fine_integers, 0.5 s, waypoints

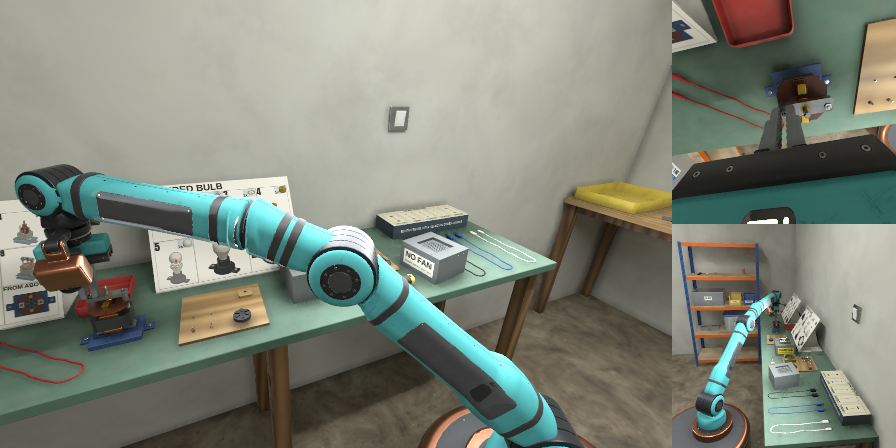R 817 632 123, 0 0 -100, -32 -95 0, 8. Camera 63 644 521, 66 -65 -39, -69 -72 2
81710,63204,12277,-30977,5025,29,800

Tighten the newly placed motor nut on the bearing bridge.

81700,63230,12199,-30383,7920,29,0
